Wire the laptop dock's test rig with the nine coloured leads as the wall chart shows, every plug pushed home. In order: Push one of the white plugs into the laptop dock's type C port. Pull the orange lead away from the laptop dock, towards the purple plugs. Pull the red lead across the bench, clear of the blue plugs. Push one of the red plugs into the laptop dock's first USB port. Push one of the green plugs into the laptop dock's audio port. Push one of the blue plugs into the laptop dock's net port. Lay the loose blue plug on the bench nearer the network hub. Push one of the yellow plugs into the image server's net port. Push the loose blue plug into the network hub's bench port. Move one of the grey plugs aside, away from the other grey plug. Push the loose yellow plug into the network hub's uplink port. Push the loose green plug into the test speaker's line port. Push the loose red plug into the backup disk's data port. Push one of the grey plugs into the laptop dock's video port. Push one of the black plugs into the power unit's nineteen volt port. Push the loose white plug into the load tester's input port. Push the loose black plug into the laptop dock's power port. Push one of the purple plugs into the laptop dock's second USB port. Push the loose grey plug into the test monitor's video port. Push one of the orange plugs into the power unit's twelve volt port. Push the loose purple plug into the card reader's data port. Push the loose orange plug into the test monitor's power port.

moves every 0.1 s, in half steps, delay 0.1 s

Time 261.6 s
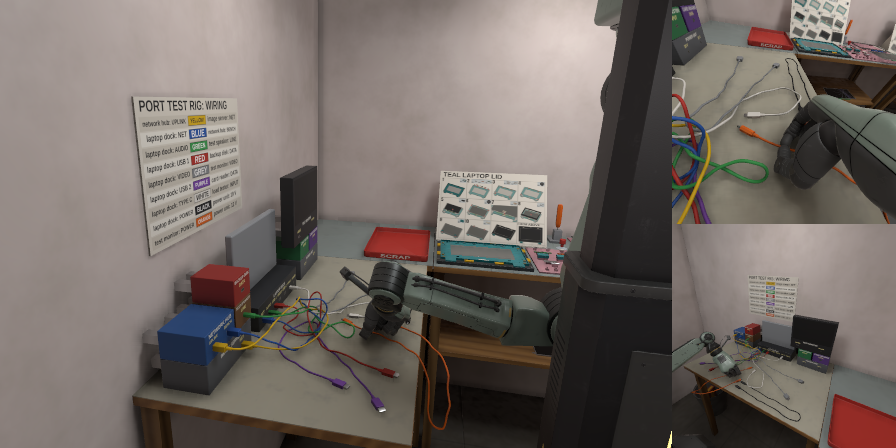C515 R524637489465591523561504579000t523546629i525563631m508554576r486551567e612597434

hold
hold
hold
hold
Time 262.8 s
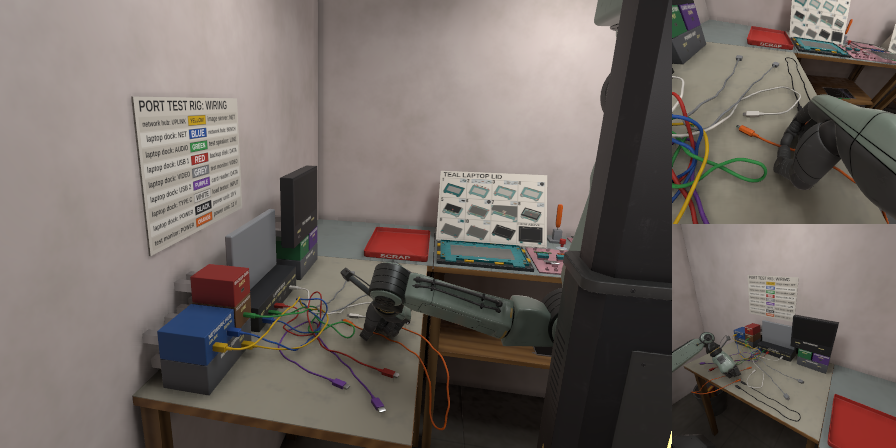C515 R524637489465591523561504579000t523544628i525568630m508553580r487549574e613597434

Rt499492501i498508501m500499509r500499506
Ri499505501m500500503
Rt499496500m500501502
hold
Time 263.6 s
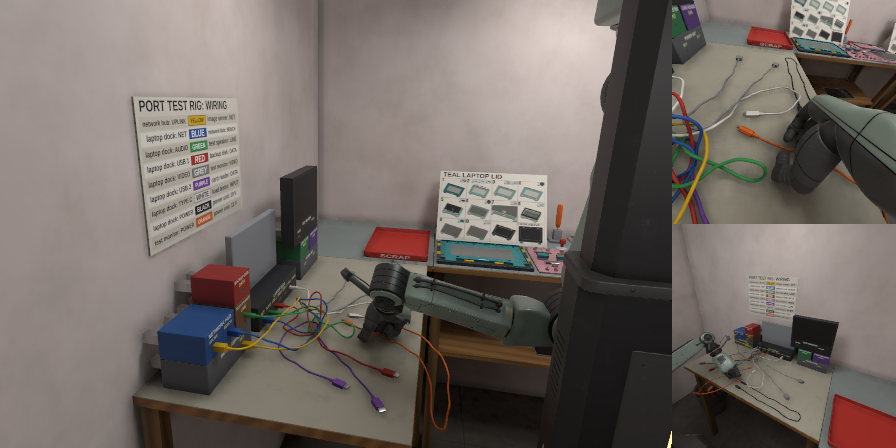C515 R524637488465591523560503580004t522540627i524573629m508553587r487549577e613597434

R494482480500478500500m500500496r500500496
R489472465499462502500i500498500m500500496r500500497
R488470458499450502500t499495502i499503502m500500505r500500504
R487472455499444502500t499495502
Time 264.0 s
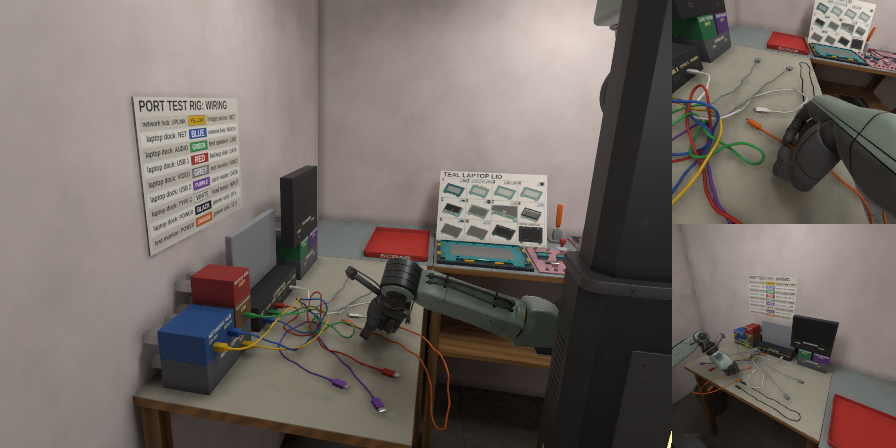C515 R522631480459591511533504594003t522541628i524572630m508552587r487548577e620598433

R488474458498442504500m500499504
R487476459498442504500m500500501
R489478460497442501500
R488480462497444501500
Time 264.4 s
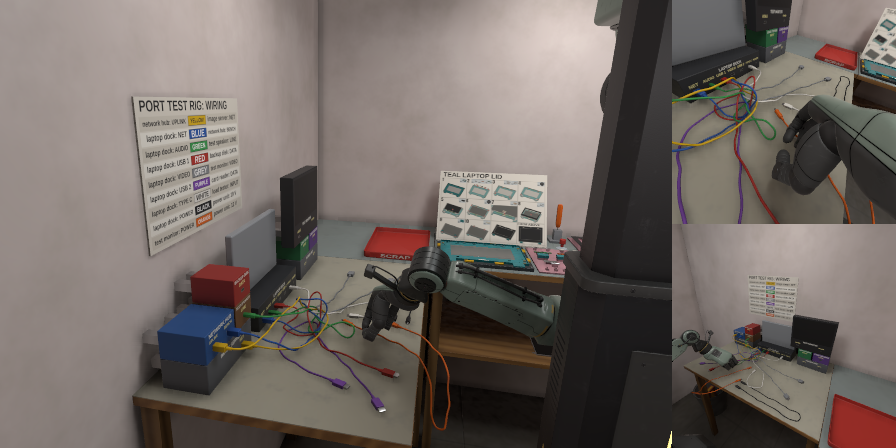C515 R519626470459591491490505599006t522538628i524574630m508552589r487549579e630598431

R490480463497444501500
R490480463497442501500
R489482465497442501500
R489484465497442501500
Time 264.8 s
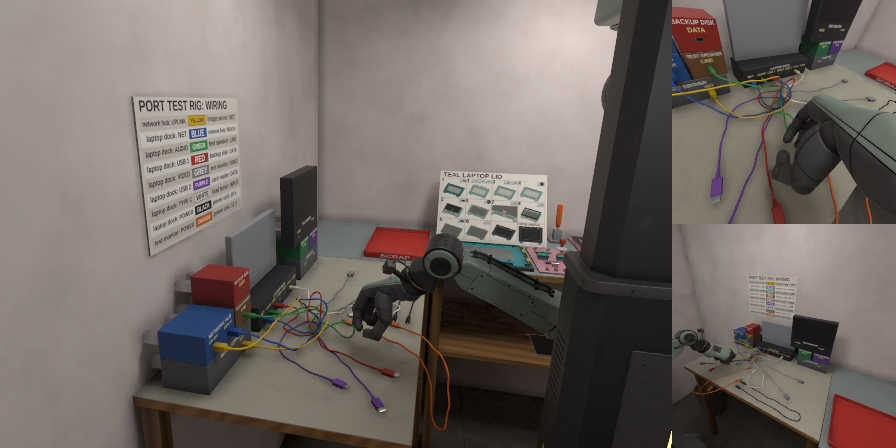C515 R517622462465590475453506588006t522538628i524574630m508552589r487549579e633598430

R489486465497442501500
R490486467497442501500
R490488467497442501500
R491488466498442499500
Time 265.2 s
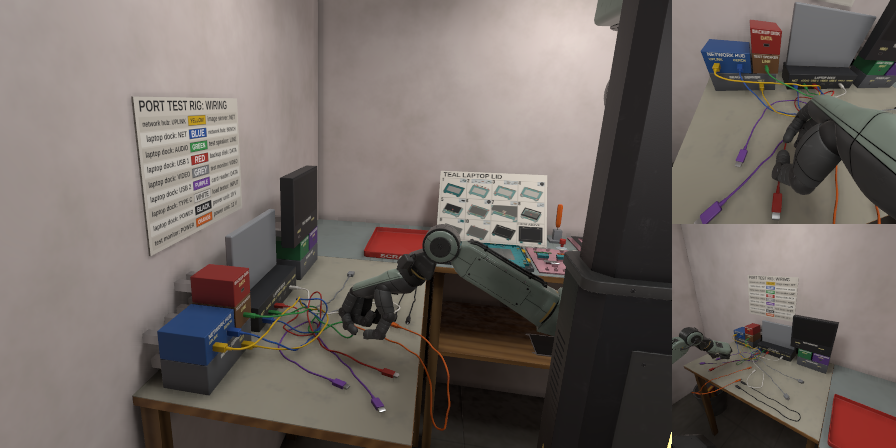C515 R515619453482590461416507555006t522538628i524574630m508552589r487549580e629598431

R489490465498442499500
R491492466498442499500
R494494469498450499500
R493494475498460499500
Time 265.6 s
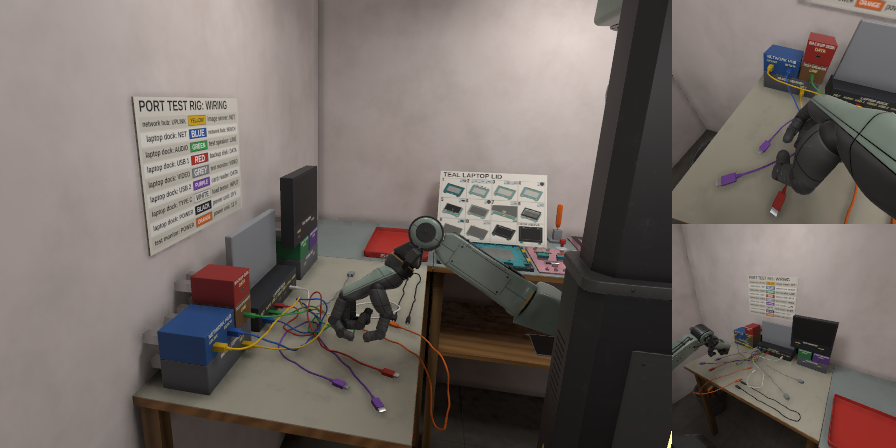C515 R514617445499590457402507517006t522538628i524574630m508552589r487549580e619598435

R496496483498472499500
R498500490498484499500
R498500495
R501500498498498499500
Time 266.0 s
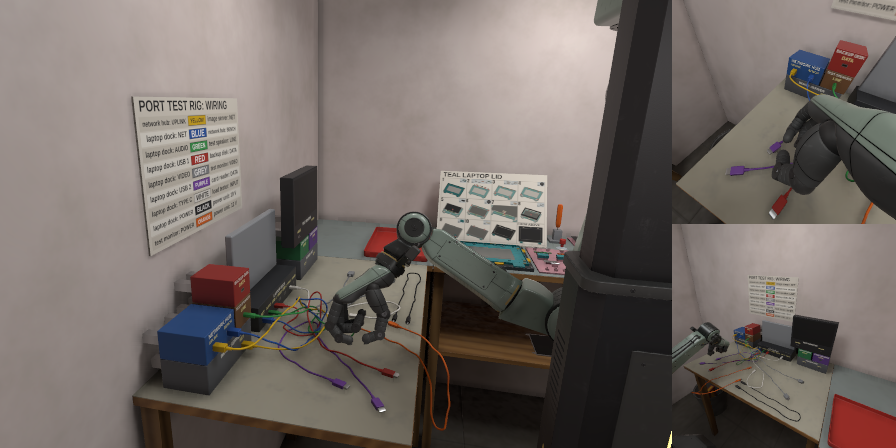C515 R514617443503590456400507507006t522538628i524574630m508552589r487549580e615597437

hold
hold
hold
B507500500
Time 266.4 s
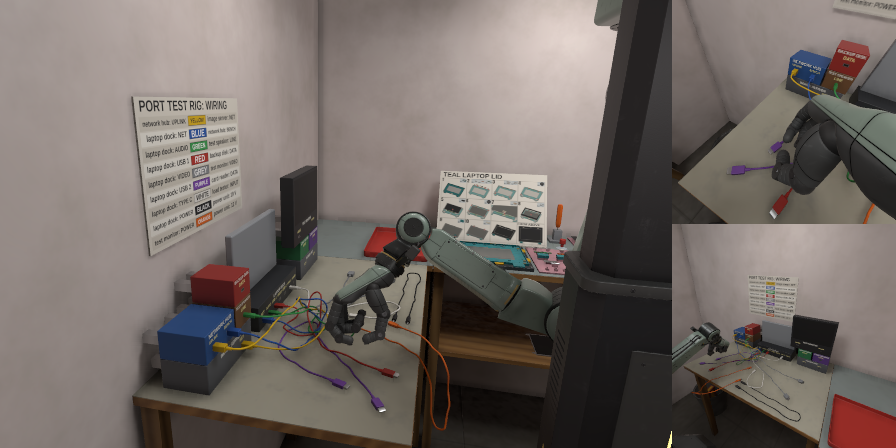C515 R514617444504590456400507506006t522538628i524574630m508552589r487549580e615597437

B520500500
R500500504500500500500 B533500500
B542500500
R502500505 B548500500
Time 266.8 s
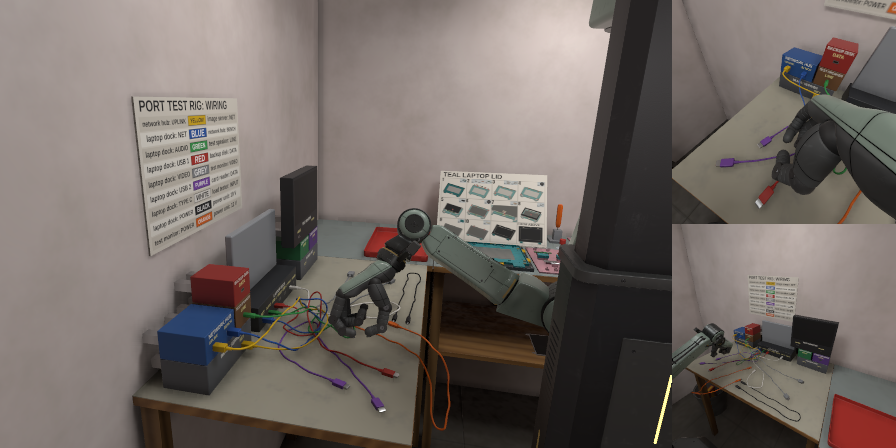C515 R517617456504590456400508506006t522538628i524574630m508552589r487549580e618597450

B547500501
B541500501
B531500500
B517500500
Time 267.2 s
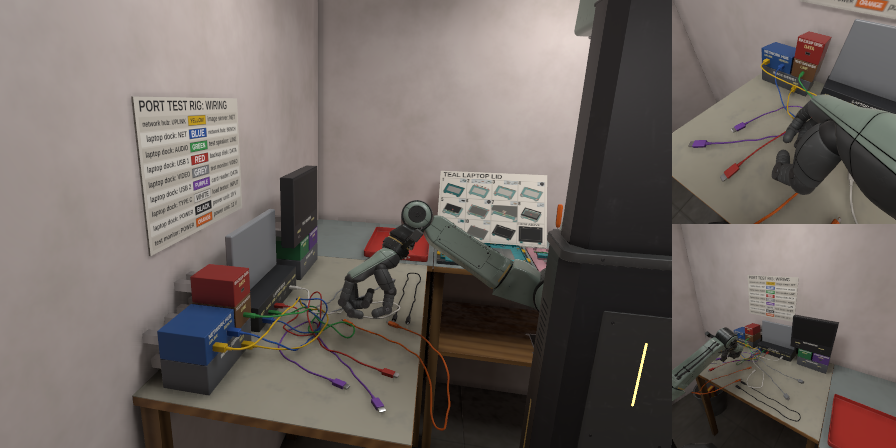C515 R522617474504590456400507506006t522538628i524574630m508552589r487549580e622597467

hold
hold
hold
hold
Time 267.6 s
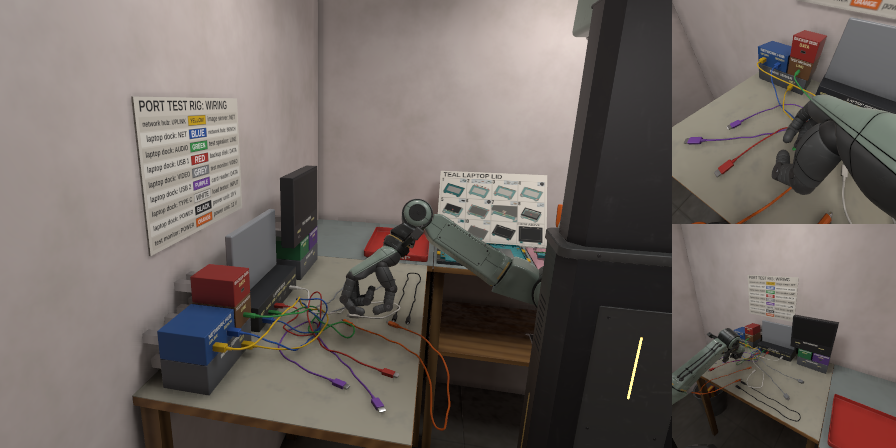C515 R522617474504590456400508506006t522538628i524574630m508552589r487549580e622597469

hold
hold
hold
hold
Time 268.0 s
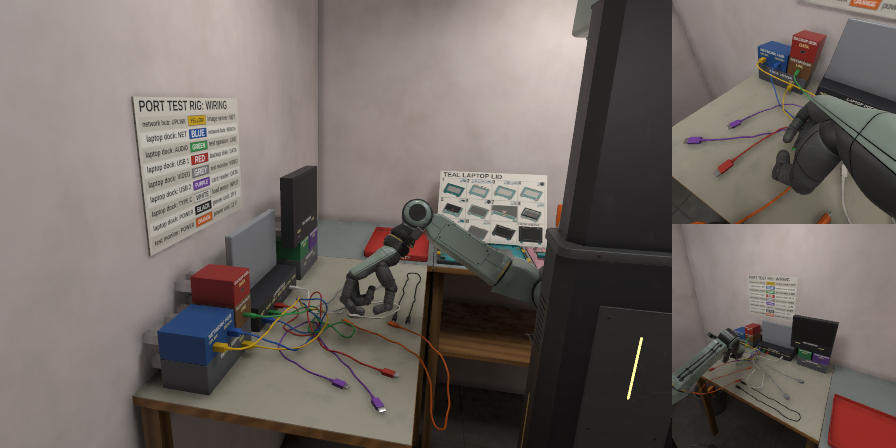C515 R522617474504590456400508506006t522538628i524574630m508552589r487549580e622597469

R500510500e500510500
R499526502e500526500
R500536500e500538500
R500536500e500538500
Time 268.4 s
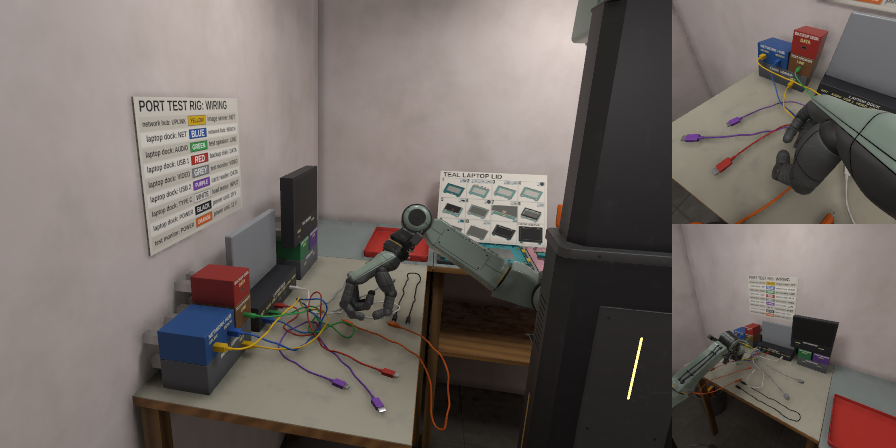C515 R522622474504590456400508506006t522538628i524574630m508552589r487549580e622602469

R500526500e500528500
hold
hold
hold
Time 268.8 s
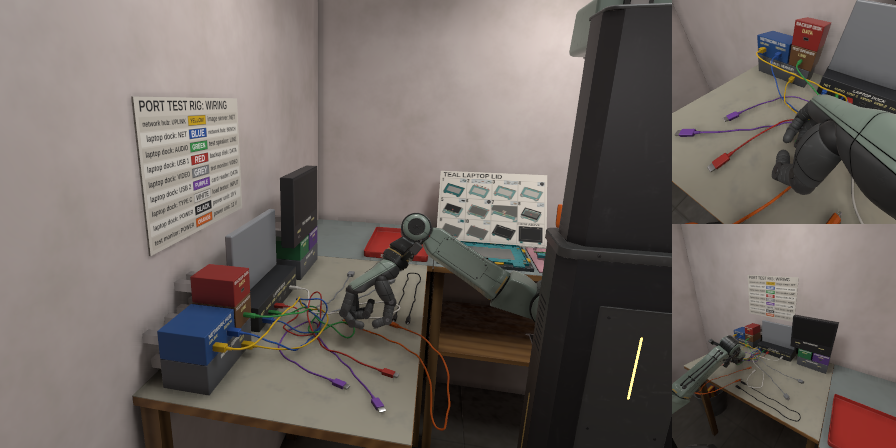C515 R522625474504590456400507506006t522538628i524574630m508552589r487549580e622605469

hold
R500500496500494500500
R500498489500484500500
R496498479500470500500
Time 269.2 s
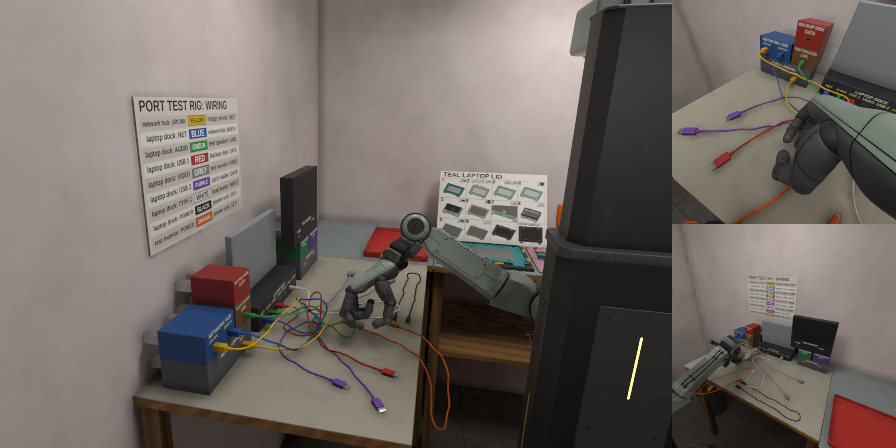C515 R522625473508590457400507498006t522538628i524574630m508552589r487549580e621605469

R496498470500458500500
R496500465500450500500
R496502465500448500500
R496504463500450500500
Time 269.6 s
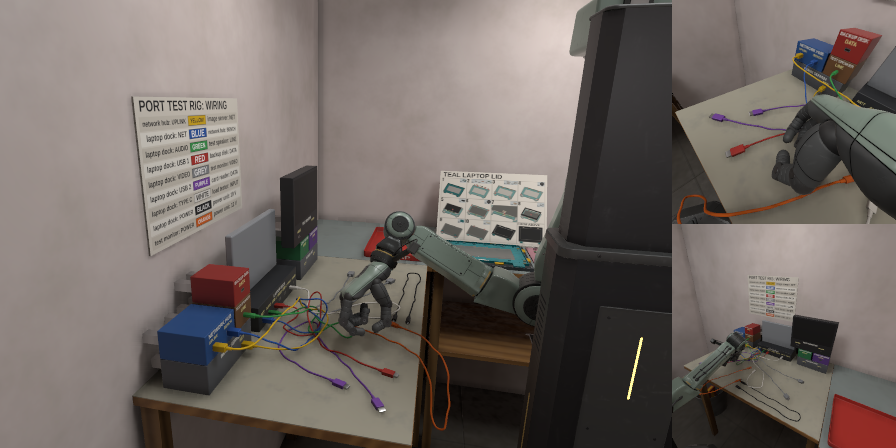C515 R521625466521590462407507465006t522538628i524574630m508552589r487549580e611603473

R498506460500450500500
R497508457500450500500
R499512458499452502500
R500514465499462502500
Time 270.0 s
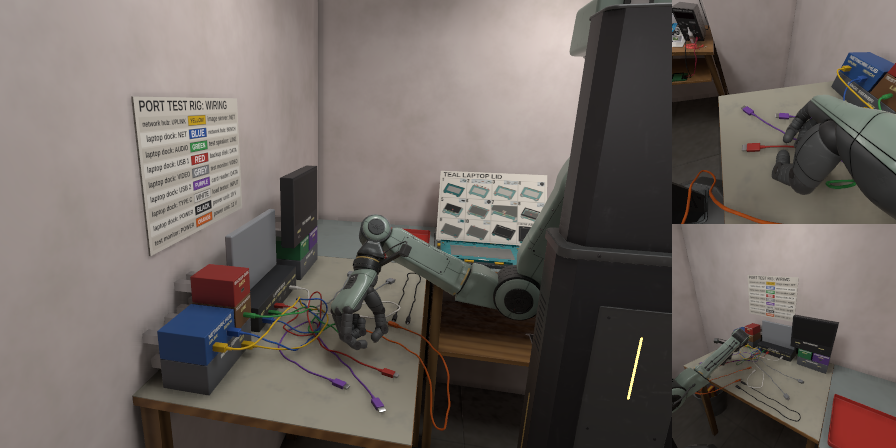C515 R522628457534590474429507430006t522538628i524574630m508552589r487549580e601600473

R502514475500474500500
R501508487500488500500
R502504496
R503502499500500500500
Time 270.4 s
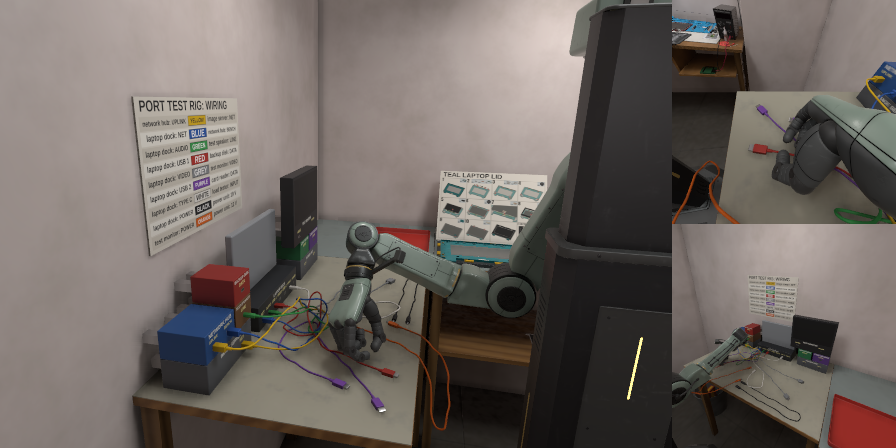C515 R522630454536590477435507424006t522538628i524574630m508552589r487549580e598599472

hold
R500500500
hold
R500500500
R503506497
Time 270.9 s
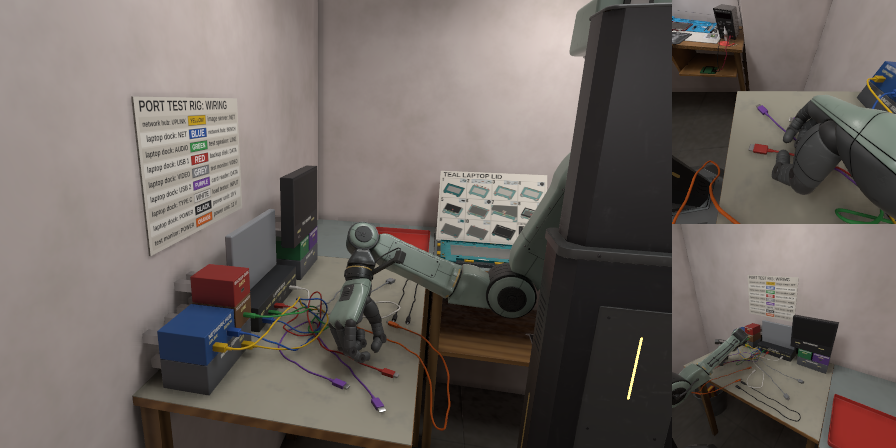C515 R522630454536590477435507424006t522538628i524574630m508552589r487549580e598599472

R510514493499500502500
R512522492
R513524490500502500500
R510522491
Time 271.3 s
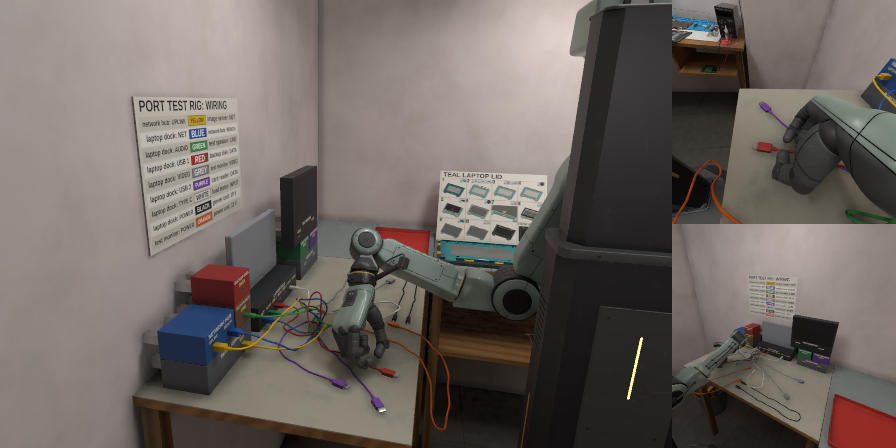C515 R524634452536590477435507425006t522538628i524574630m508552589r487549580e601600471

R510520493
R507514494
R504506495
R503502499
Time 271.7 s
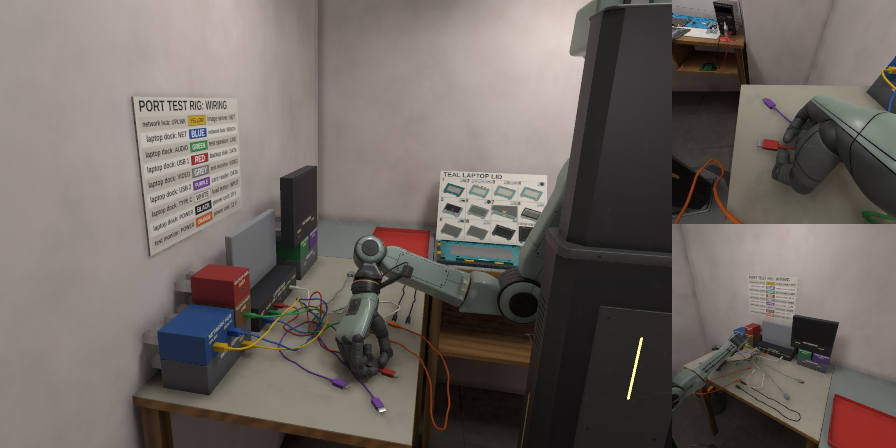C515 R526637451536590477434507425006t522538628i524574630m508552589r487549580e604601470

Ri500501501
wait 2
Rt500504500i500497500
Rt500505500i500496500
Ri500495500
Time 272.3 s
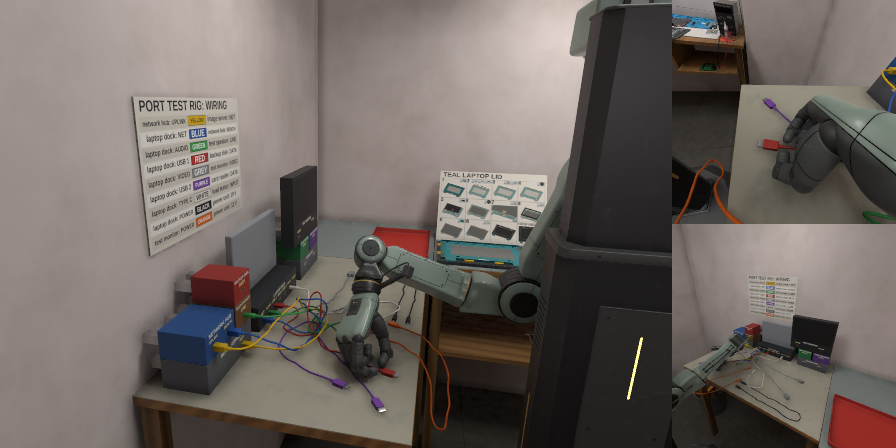C515 R526637451536590477434507425000t522542628i524571630m508552589r487549580e604601470

Rt500503500i500496500
Rt500502500i500496500
Rt500503500i500496500
Rt500503500i500496501
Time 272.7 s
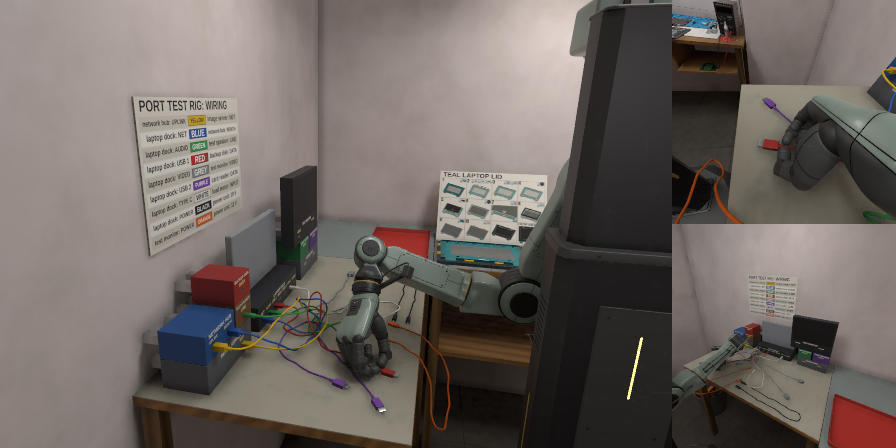C515 R526637451536590477435507425000t522545629i525567630m508552589r487549580e604601470

Rt500504500i500496500
Rt500501500i500500501
Rt501503498i501496498m500500499r500500499
Rt501504497i501495497m500500497r500500497
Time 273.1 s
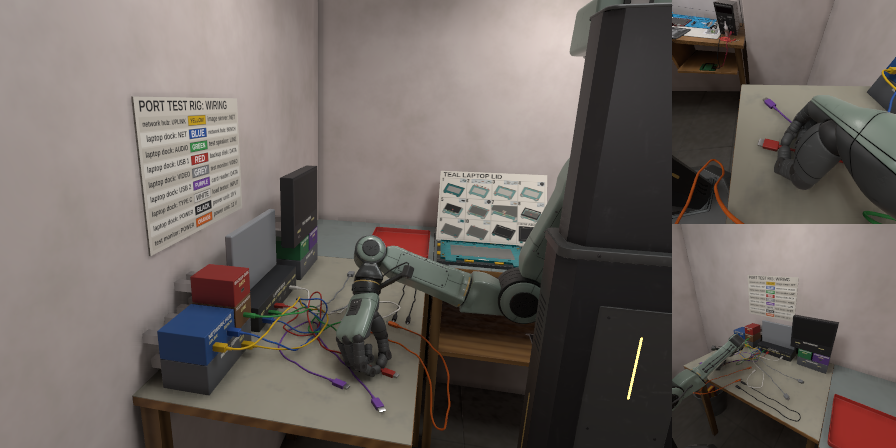C515 R526637451536590477435507425000t522546629i525565631m508552589r487549579e604601470

Rt501504498i501496498m500500496r500500496
Ri501496498m500500496
Rt501505498i501495498m500500497r500501497
Rm500500497r500501497
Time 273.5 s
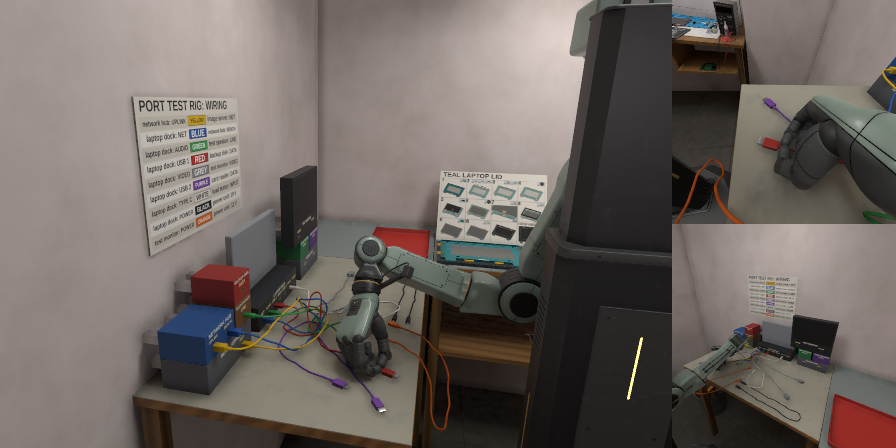C515 R526637451536590477434507425000t522546629i525565631m508552584r487549574e604601470

Rt501506497i501494497m500500496r500500497
R501498498t501507497m500500496r500501497
R500494500i501493496r500501497
R500486500i501494497m500501497r500501497
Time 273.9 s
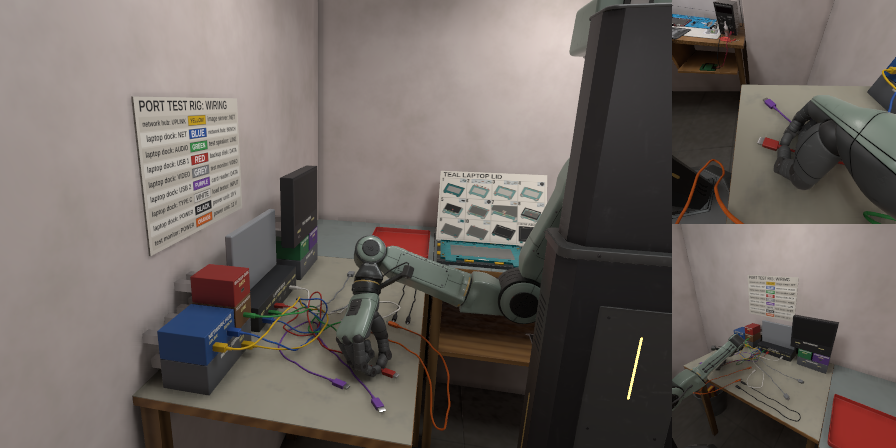C515 R526636451536590477435507425000t523546629i525565631m508552580r487550571e604601470

R500478500t500504498i500495498r500501497
R500472500m500501498
R500470500m500501498
R500474500t501505498i501495497
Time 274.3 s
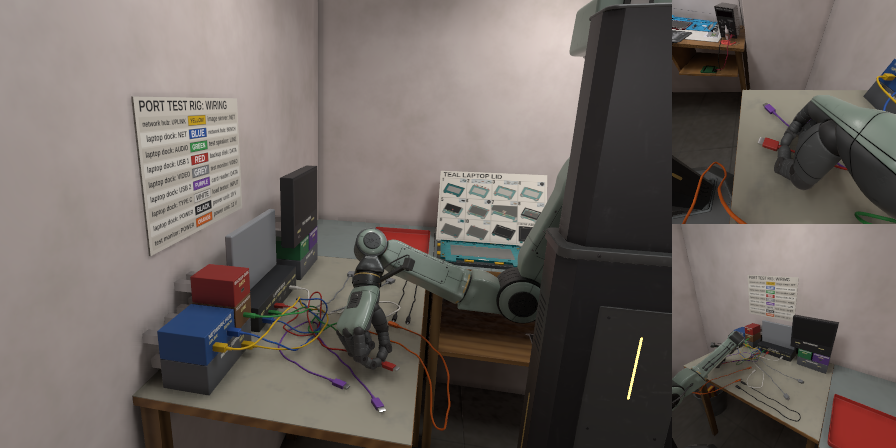C515 R526631451536591477434507425000t522546629i525564631m508554577r487551568e603601471

R500482500
R500488500
hold
hold
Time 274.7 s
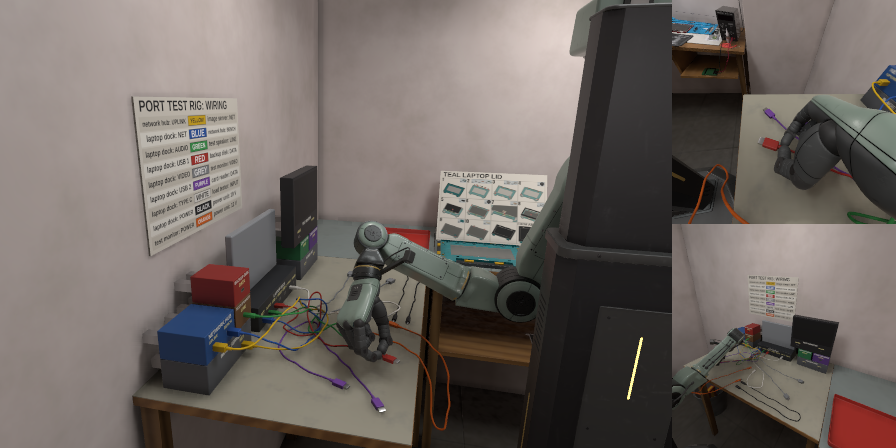C515 R526628451536590477435507425000t522546629i525565631m508554576r487551568e602601471

hold
hold
R495492502500506500500
R488484503499516502500
R477478507499532502500
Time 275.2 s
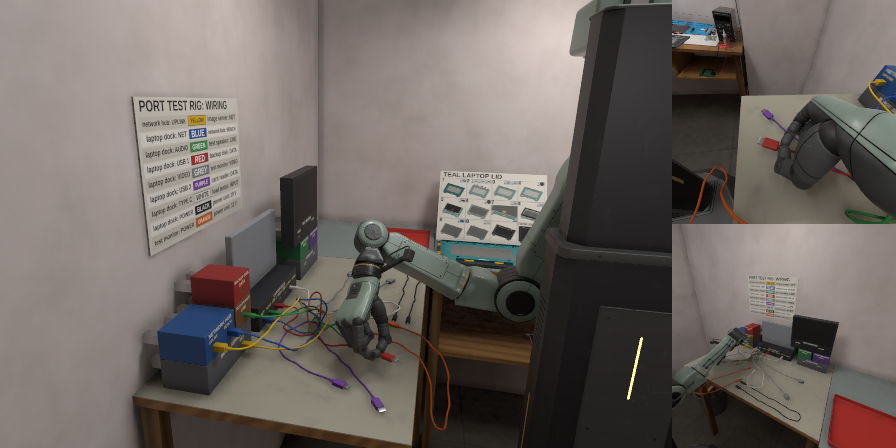C515 R524626452534591475430506429000t522546629i525565631m508554576r487551568e602601471

R472474509500548500500
R469472510502556501500
R467474512501558503500t501506497i501494496
R465474511501558503500t501507496i502493495
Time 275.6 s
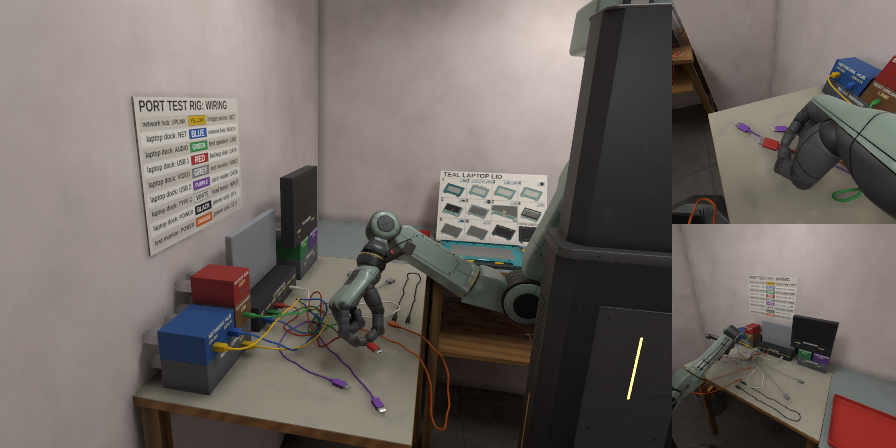C515 R517620453521591464408506462000t522546629i525565631m508554576r487551568e607602470

R465474511502558501500t501508496i502492495
R463476510502560501500t501509495i502491494
R461478509502560501500t501510495i501490494
R461478509504558502500
